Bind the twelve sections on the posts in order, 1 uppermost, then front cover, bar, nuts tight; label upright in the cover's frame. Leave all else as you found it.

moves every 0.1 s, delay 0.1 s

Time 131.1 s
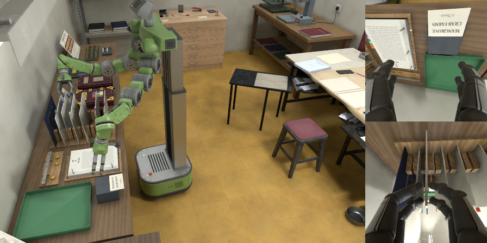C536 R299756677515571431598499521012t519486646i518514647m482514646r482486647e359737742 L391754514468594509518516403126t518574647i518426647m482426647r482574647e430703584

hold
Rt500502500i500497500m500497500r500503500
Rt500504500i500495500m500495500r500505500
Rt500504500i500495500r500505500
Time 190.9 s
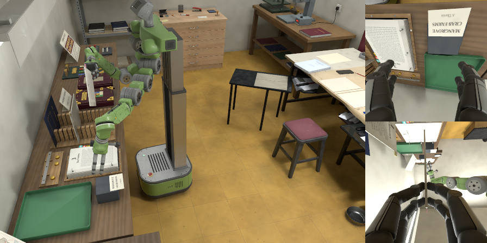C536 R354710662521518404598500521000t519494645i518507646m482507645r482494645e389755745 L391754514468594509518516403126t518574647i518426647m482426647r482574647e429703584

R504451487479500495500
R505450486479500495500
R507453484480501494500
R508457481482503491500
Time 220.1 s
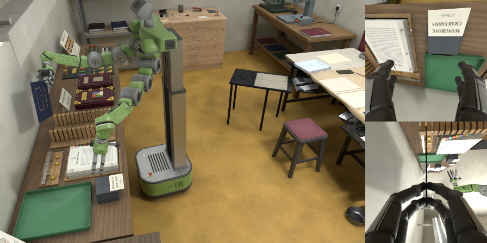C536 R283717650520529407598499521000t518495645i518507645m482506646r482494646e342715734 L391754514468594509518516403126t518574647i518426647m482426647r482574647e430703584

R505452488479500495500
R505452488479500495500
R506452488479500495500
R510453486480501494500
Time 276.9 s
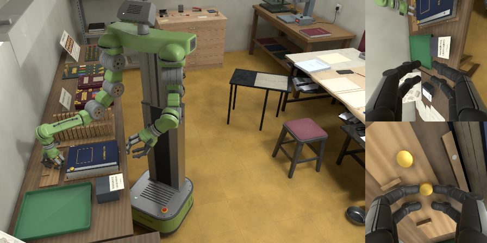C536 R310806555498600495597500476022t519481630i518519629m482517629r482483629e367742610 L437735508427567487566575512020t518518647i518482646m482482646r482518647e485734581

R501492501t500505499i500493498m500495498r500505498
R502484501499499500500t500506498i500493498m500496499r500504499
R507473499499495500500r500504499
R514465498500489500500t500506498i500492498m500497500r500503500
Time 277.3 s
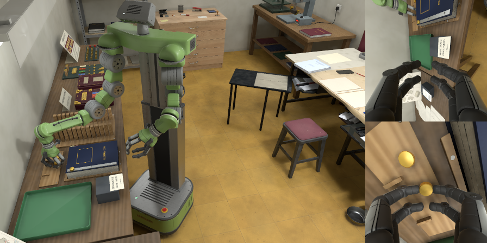C536 R310803555498600495597500476019t519483630i518518629m482512627r482488627e368741611 L437735508427567487566574512020t518518647i518482646m482482646r482518647e485734581

R525458495500479500500i500491497
R535458494500470499500
R546469492501460499500
R553484492501454500500
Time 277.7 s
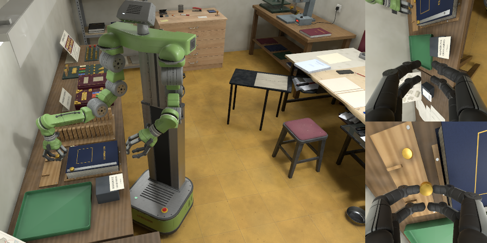C536 R319788553500600494600501503019t519483630i518518630m482509627r482491627e372739612 L437735508427567487566574512020t518518647i518482646m482482646r482518647e485734581

R556495492501451499500
R556498493500450499500
R555499493500449499500
R556501493500449499500
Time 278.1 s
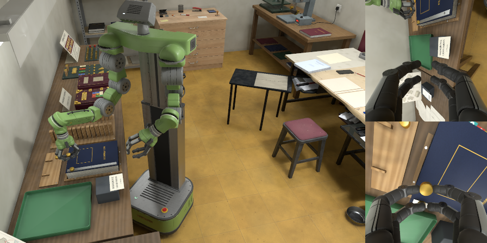C536 R341783550503600496576501565019t519483630i518518630m482509627r482491627e381740614 L437735508427567487566574512020t518518647i518482646m482482646r482518647e485734581

R556502493500450499500
R554503493500451499500
R548507494501456499500
R541510495500462500500
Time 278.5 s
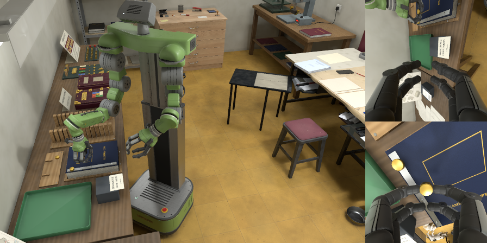C536 R366785546505600500506500600019t519483630i518518630m482509627r482491627e390743616 L437735508427567487566574512020t518518647i518482646m482482646r482518647e485734581

R531511497500470499500
R522510499500478499500
R511506500500489499500
hold
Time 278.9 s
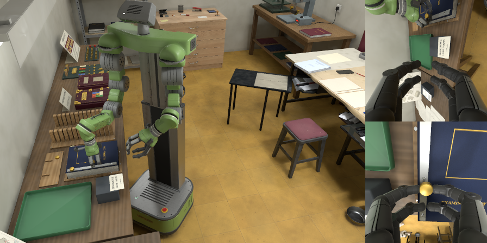C536 R378789545505600502469500595019t519483630i518518630m482509627r482491627e392746616 L437735507427567487566575512020t518518647i518482646m482482646r482518647e485734581

R500499501
hold
R499500501
R495502499
R490503496
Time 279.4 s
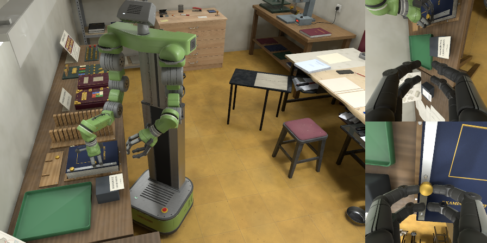C536 R378789545505600502466500594018t519483630i518518630m482509627r482491627e393746616 L437735508427567487566575512020t518518647i518482646m482482646r482518647e485734581

R490503496
R494504499
R498504500
R500505501499499501500
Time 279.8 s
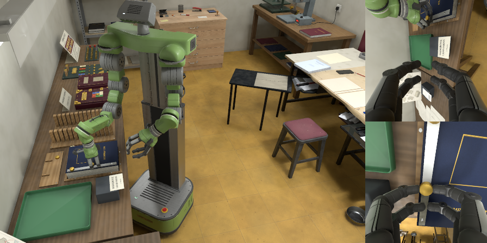C536 R375791543505600502466500594018t519483630i518518630m482509627r482491627e391746614 L437735507427567487566574512020t518518647i518482646m482482646r482518647e485734581

R500505502
R501504501
R500502501
hold
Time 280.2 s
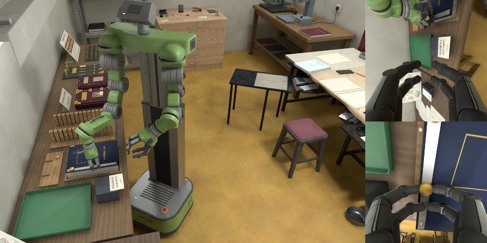C536 R375793543505600502465500594018t519483630i518518630m482509627r482491627e391748615 L437735508427567487566575512020t518518647i518482646m482482646r482518647e485734581

hold
R501498498500516500500
R501496495500532500500
R500496493500545499500
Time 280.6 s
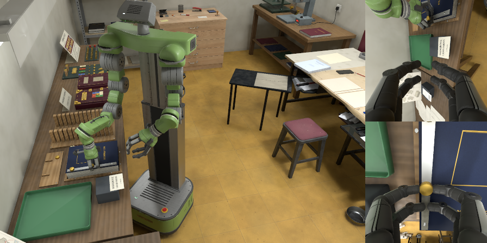C536 R375793542505600501487500599019t519483631i518518630m482509627r482491627e391747615 L437735508427567487566575512020t518518647i518482646m482482646r482518647e485734581

R499497492500551500500
R497497492500554500500
R495497493500556500500
R494498494499556500500
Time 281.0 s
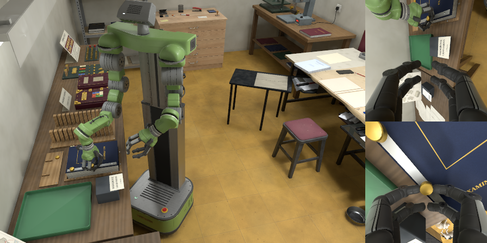C536 R374793539505600497559499581019t519483631i518519631m482509627r482491627e391744614 L437735508427567487566575512020t518518647i518482646m482482646r482518647e485734581

R493498496500555501500
R492498497500555501500
R491498499500555500500
R491498501500555500500
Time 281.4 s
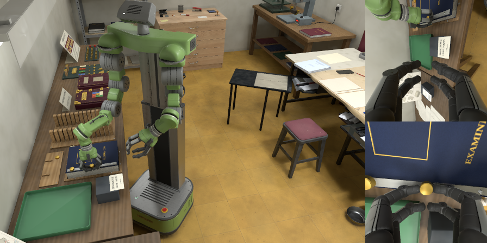C536 R371793537501600495599500514019t519483631i518518631m482509627r482491627e391742614 L437735507427567487566575512020t518518647i518482646m482482646r482518647e485734581

R491498503500555500500
R491498505500555500500
R492498506500555500500
R493498508500555500500
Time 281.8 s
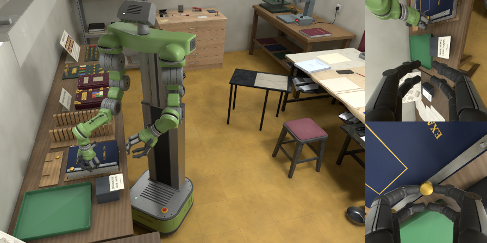C536 R367793538497600496579500439019t519484631i518519631m482509627r482491627e391739615 L437735507427567487566575512020t518518647i518482646m482482646r482518647e485734581

R495498509500555500500
R497498510500555500500
R498498510500555499500
R500498510500555499500
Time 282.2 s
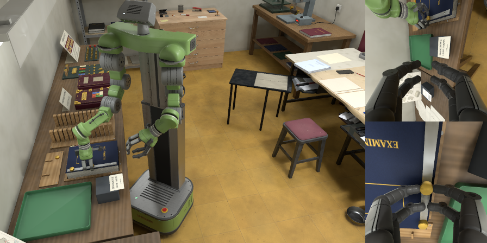C536 R365793541494600498522500402019t519484631i518519631m482509627r482491627e391736616 L437735507427567487566575512020t518518647i518482646m482482646r482518647e485734581

R502498511500555500500
R504498510500555500500i500490494
R506498509500555499500
R507498508500555499500
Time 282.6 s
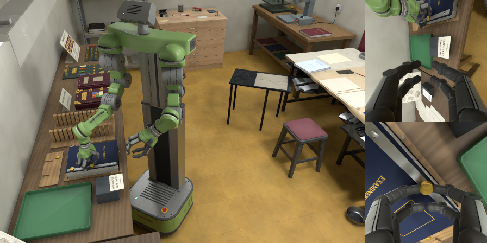C536 R366793545495600503446500416019t519484631i518519631m482509627r482491627e391733617 L437735507427567487566575512020t518518647i518482646m482482646r482518647e485734581

R508498506500555500500
R509497504499555500500
R509497503499554500500
R509498501499549500500
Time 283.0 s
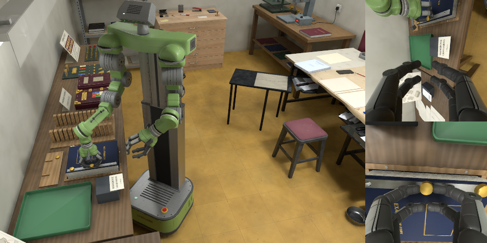C536 R369793547499600505402500480019t519483631i518518631m482509627r482491627e392728618 L437735507427567487566574512020t518518647i518482646m482482646r482518647e485734581

R507498500500540500500
R505498500500524499500
R502497501499509500500
R501497501499502500500
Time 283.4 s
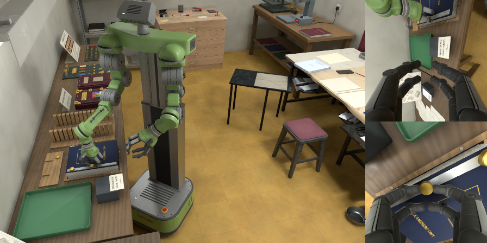C536 R372793546502600506404500527019t519483631i518519631m482509627r482491627e392725617 L437735508427567487566574512020t518518647i518482646m482482646r482518647e485734581

hold
hold
R500498501499498500500t500504498i500492496
R500498501499497500500t500501499i500497499
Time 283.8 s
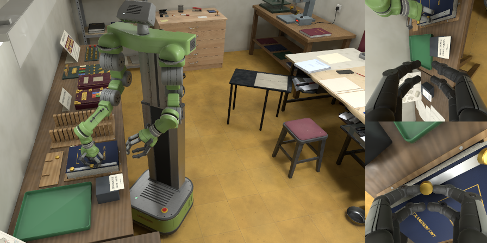C536 R372793546502600505404500527019t519483631i518518631m482509627r482491627e392725617 L437735507427567487566574512020t518518647i518482646m482482646r482518647e485734581

R499498501500496501500t500499500i500501500m500501500r500499500e500506500 Le500499499
R499498501500493501500t500499500i500501500m500502500r500498500
R497499501500484500500t500498499i500502499m500503500r500497500
R495500501500474500500t500498499i500502499m500503500r500497500
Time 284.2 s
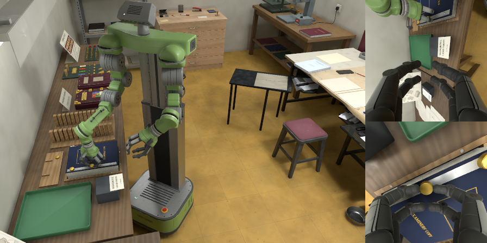C536 R371792546501600505402500519023t519482632i518521632m482510627r482490627e392727617 L437735508427567487566575512020t518518647i518482646m482482646r482518647e485734581

R493501501500460500500t500495500i500505499m500508501r500492501
R492500500500448500500t500495500i500505500m500510502r500490502
R492500498500442500500t500497500i500502500m500509503r500491503
R493500496500441500500i500499500m500506502r500494502
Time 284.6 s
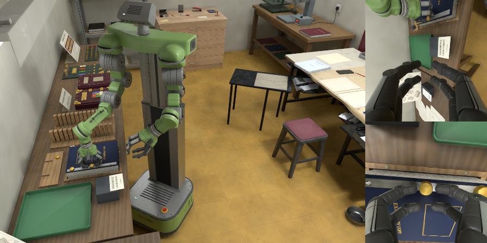C536 R368793546497600505414500449033t519476631i518525631m482520629r482480629e391730617 L437735508427567487566575512020t518518647i518482646m482482646r482518647e485734581

R494500494500441500500
R495499493499442500500m500502501r500498501
R497499493499441500500
R499499492500441500500
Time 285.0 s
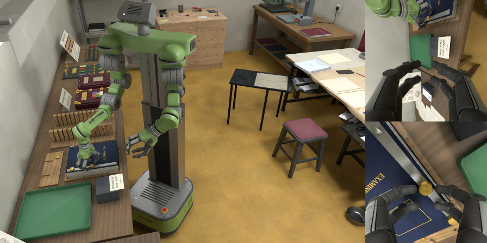C536 R366793543495600501481500402031t519476631i518524630m482523630r482477630e391733616 L437735507427567487566575512020t518518647i518482646m482482646r482518647e485734581

R502499492500441500500
R503500493500441500500
R504500494500441500500
R506499494500441500500
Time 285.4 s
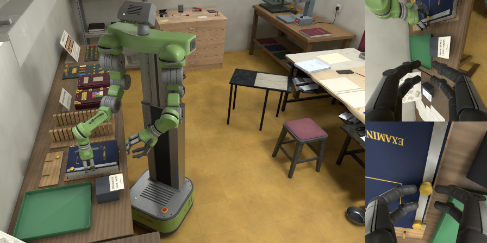C536 R366793540496600497553500415031t519476631i518523630m482523631r482477631e391736615 L437735508427567487566575512020t518518647i518482646m482482646r482518647e485734581

R508499495499441500500
R508500497499441500500
R508499499500442500500
R509499501500441500500
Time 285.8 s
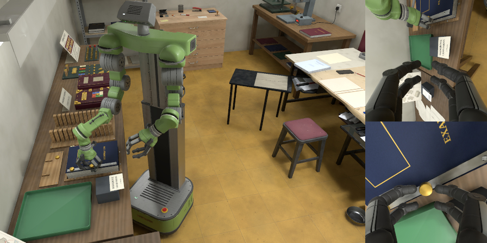C536 R370793537500600495600500493031t519476631i518523630m482523631r482477631e391739614 L437735508427567487566575512020t518518647i518482646m482482646r482518647e485734581

R509500503500441500500
R508499505499442500500
R507499506499441500500
R506500508500442500500
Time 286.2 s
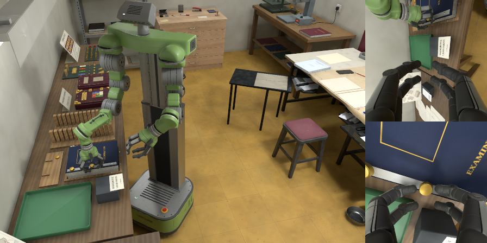C536 R373793538504600496578500563031t519476631i518523630m482523631r482477631e391741615 L437735507427567487566575512020t518518647i518482646m482482646r482518647e485734581

R504499507500448501500
R503499507500457500500
R502500505500475500500
R500500502500491500500
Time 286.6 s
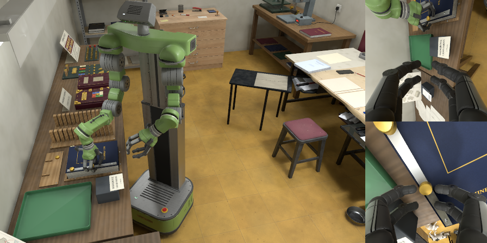C536 R375793541505600499520500598031t519476631i518523630m482523631r482477631e391743615 L437735508427567487566575512020t518518647i518482646m482482646r482518647e485734581

hold
R500499501
Rt499504500i500497500m500497500r500503500
Rt499509500i500492500m500492500r500508500
Rt500502499i500497499m500497499r500503499
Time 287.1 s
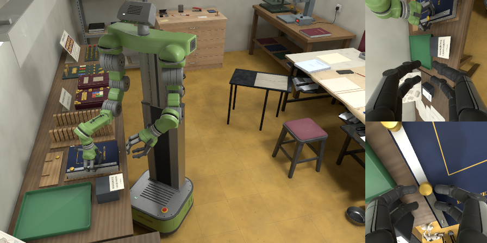C536 R375793541505600499517500599028t518478631i518522630m482522631r482478631e391743615 L437735508427567487566575512020t518518647i518482646m482482646r482518647e485734581

Rt500506496i500489494m500489494r500511494
Rt500513492i500481488m500481488r500519488
Rt500517489i500475483m500477484r500523484
R500499500500503500500t500516490i500477486m500484491r500516491
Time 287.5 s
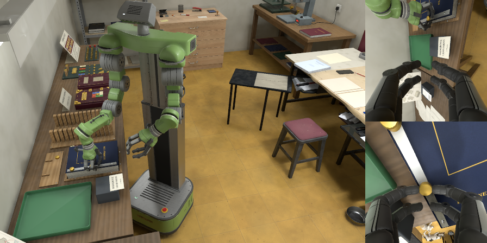C536 R375793541505600499517500598019t518482630i518517628m482507623r482493623e391743615 L437735508427567487566575512020t518518647i518482646m482482646r482518647e485734581

R500499498500515500500t500520489i500474485m500485493r500515493
R499498496500530500500
R497498495500544500500m500485491r500515491
R496499495500551501500t501517488i500476486m500487491r500513491
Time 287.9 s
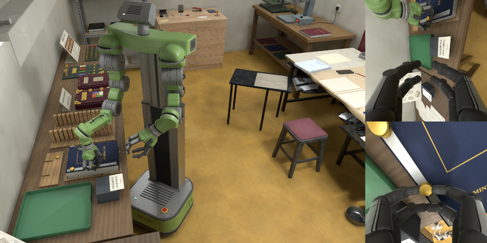C536 R374793540505600498545499589018t518483631i518517629m482506626r482493626e391741615 L437735508427567487566575512020t518518647i518482646m482482646r482518647e485734581

R494499496500554501500t501514490i500479489m500491494r500510494
R493499497499555501500t500512492i500483492m500494496r500506496
R492498499499555501500t499511494i500484493m500495497r500505497
R492498500500555500500
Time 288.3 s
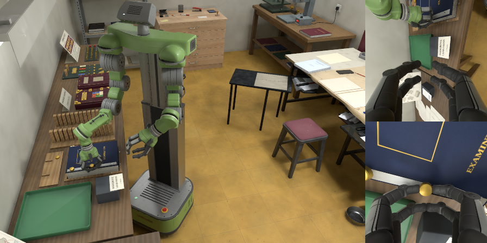C536 R372793538502600495591500541018t519483630i518517629m482506626r482493626e391740615 L437735507427567487566575512020t518518647i518482646m482482646r482518647e485734581

R492498502500555500500t500510494i500485493m500496498r500504498
R492499503500555500500t500509494i500487494m500498499r500502499
R492499505500555500500t500508495i500488495m500499500r500501500
R493499507500556500500i500489495m500501500r500499500
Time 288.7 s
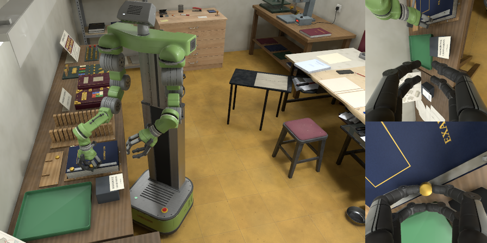C536 R368793538498600495589500455018t519483631i518517630m482506626r482493626e391736615 L437735507427567487566575512020t518518647i518482646m482482646r482518647e485734581

R495498508500555500500t500507496i500490495
R496498509500555500500t500506496i500490495m500501500r500499500
R497498509500555500500
R499498510500555500500i500489495
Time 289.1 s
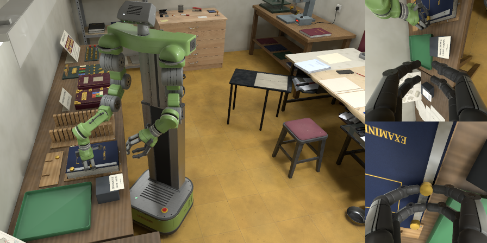C536 R366793541495600498530500405019t519483631i518518631m482508626r482492626e391733616 L437735507427567487566575512020t518518647i518482646m482482646r482518647e485734581

R501498510500555500500
R502498509500555500500t500507496i500487494m500499499r500501499
R504499509500555500500r500502499
R506498508500555500500m500498499
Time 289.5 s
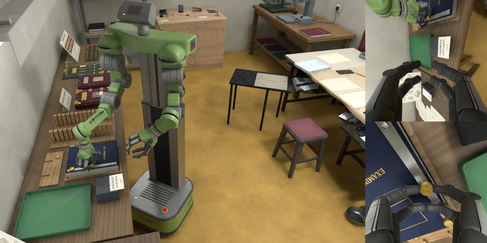C536 R366793544495600503453500412018t519483631i518518631m482508626r482492626e391729617 L437735507427567487566575512020t518518647i518482646m482482646r482518647e485734581

R507498507500555500500
R507498505500556500500m500499500
R508498504499555500500i501488494r500500501
R509499502499555500500i501489494m500501500
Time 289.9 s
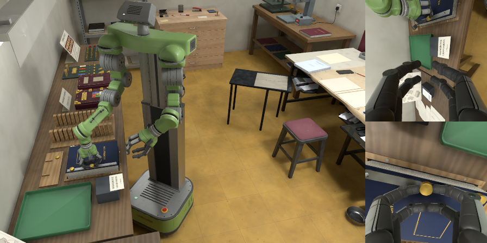C536 R368793546498600506407500463019t519483631i518518631m482507626r482493626e392725617 L437735507427567487566574512020t518518647i518482646m482482646r482518647e485734581

R509499500499555500500i501489494
R508498499500554500500t500507496i501489494
R507498498500548500500i501488494m500499500r500500499
R505498498499540500500
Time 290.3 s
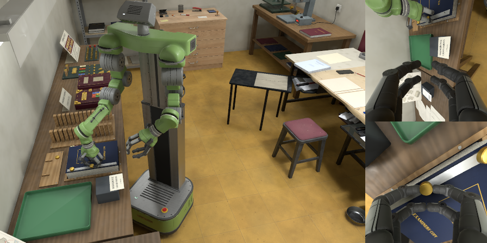C536 R372793546502600505408500540019t519483631i518518631m482508626r482493627e392721617 L437735508427567487566575512020t518518647i518482646m482482646r482518647e485734581

R503498499499524500500t500508495i501487493m500498499r500501498
Ri501487493
R500498501500501500500i501488493r500501499
Ri501487493r500501500
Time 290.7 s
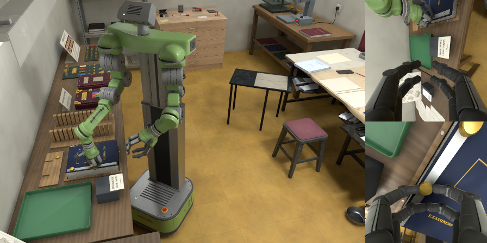C536 R374793545504600504429500571019t519483631i518518631m482507626r482493626e392721617 L437735507427567487566575512020t518518647i518482646m482482646r482518647e485734581

hold
Rt499509495i501487492m500498499r500502499
Ri501487492r500502499
Ri501487493
R500497501t500508496i501487494m500499500r500501500
Ri501488494
Ri501488494
Ri501488494m500499500
Rt500507496i501489494m500501500r500499500
Rt500504498i501494497m500501500r500499500e501504502
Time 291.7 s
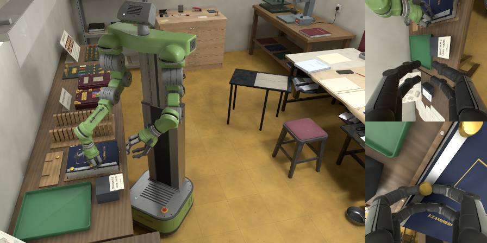C536 R373793545504600504429500570019t518483631i518517631m482507626r482493626e392721616 L437735507427567487566575512020t518518647i518482646m482482646r482518647e485734581

R500498502499499500500t500501500i500499500m500499500r500501500
R500498502499497500500t500499500i500501500m500501500r500499500
R500498502500495500500t500499499i500501500
R499499502500489500500t500498499i500502499m500503500r500497500
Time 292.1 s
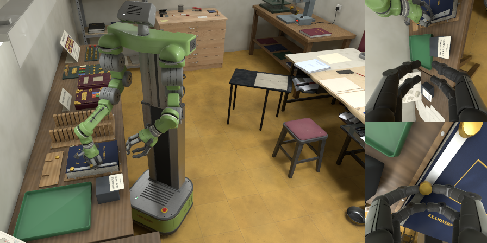C536 R373793545504600504428500569022t518481632i518519631m482507626r482492626e392722617 L437735508427567487566575512020t518518647i518482646m482482646r482518647e485734581

R498500503500480500500t500498499i500502499m500503500r500497500
R496500504500468500500t500494499i500508499m500511502r500489502
R494500504500456500500t500496499i500506500m500512503r500488503
R492500503500449500500i500503500m500511503r500490503
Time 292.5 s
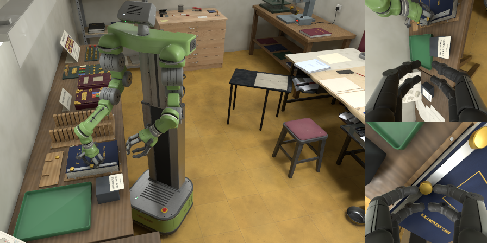C536 R372793546502600505408500539031t518476631i518524631m482514627r482485627e392723617 L437735508427567487566575512020t518518647i518482646m482482646r482518647e485734581

R492499502500447500500t500501500i500498500r500494502
R492499500500446500500m500503502
R492500499500446500500r500498501
R493500497500446500500m500501501
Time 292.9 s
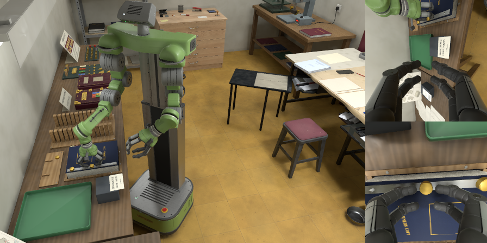C536 R369793546499600505404500473032t518476631i518524631m482522630r482478630e391725617 L437735508427567487566575512020t518518647i518482646m482482646r482518647e485734581

R494499495499447500500
R495499494499446500500
R497499494500446500500
R499499493500446500500
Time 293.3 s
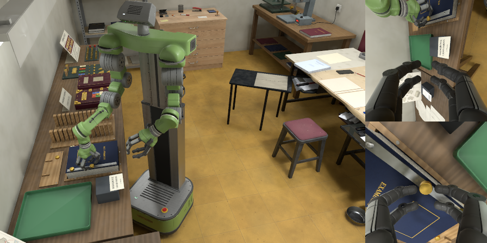C536 R366793544496600502450500413031t518477631i518523631m482523631r482477630e391729617 L437735508427567487566575512020t518518647i518482646m482482646r482518647e485734581

R500499493500446500500
R501500493500447500500
R502500493500447500500
R504500494500446500500
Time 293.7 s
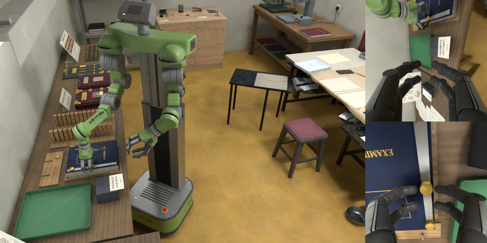C536 R366793541495600499525500403031t518477631i518523631m482523631r482477630e391732615 L437735508427567487566575512020t518518647i518482646m482482646r482518647e485734581

R505499495499446500500
R506499496499450500500
R506499498500456500500
R504499499500469500500
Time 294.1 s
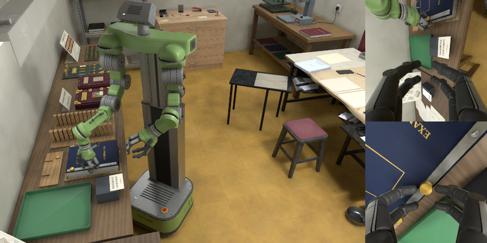C536 R368793538497600495585500447031t518477631i518523631m482523631r482477630e391735615 L437735508427567487566575512020t518518647i518482646m482482646r482518647e485734581

R502500500500485500500
Re500525498
hold
hold
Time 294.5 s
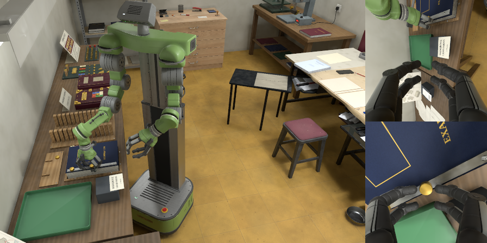C536 R369793537499600495596500473031t518477631i518523631m482523631r482477630e391736615 L437735508427567487566575512020t518518647i518482646m482482646r482518647e485734581

hold
hold
R500500501
hold
R500500501
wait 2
Rt501506500i500494500m500494500r500505500
Rt501511500i500489500m500489500r500511500
